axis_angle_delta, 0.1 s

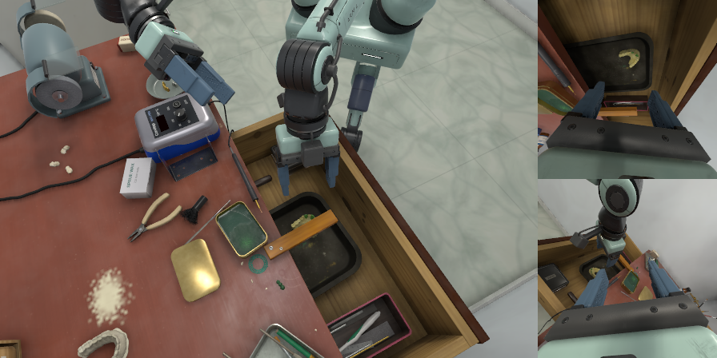R 521 -133 972, 37 86 -35, 68 0 73, 71. L 551 38 820, 31 18 -93, -50 87 0, 77. Camera 803 75 1343, -40 -19 -90, -34 94 -4

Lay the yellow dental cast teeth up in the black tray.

done
